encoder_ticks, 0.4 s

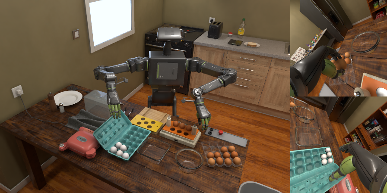R joints 77 69 -60 98 -98 71 -169, 523 -351 1056, 0 1 -100, 96 30 0, 96, tips 15 -12 123, 21 106 124, 4 106 125, -13 107 122, -28 104 102. L joints 96 44 -107 110 38 -76 92, 560 204 964, 20 11 -97, -95 -24 -22, 35, tips 15 -21 124, 24 -71 125, 6 -70 126, -10 -43 56, -22 -41 51. Torso joints 422. Base. Camera 1746 -165 1910, -86 0 -52, -1 100 1
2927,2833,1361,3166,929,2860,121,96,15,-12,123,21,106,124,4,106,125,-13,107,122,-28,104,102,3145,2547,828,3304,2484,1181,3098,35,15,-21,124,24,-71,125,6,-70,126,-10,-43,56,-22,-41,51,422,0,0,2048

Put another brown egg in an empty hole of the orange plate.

2930,2832,1362,3165,930,2864,121,96,15,-12,123,21,106,124,4,106,125,-13,107,122,-28,104,102,3150,2408,892,3383,2601,939,3312,20,16,-39,120,23,-63,123,6,-61,123,-10,-43,55,-21,-41,51,419,0,0,2048
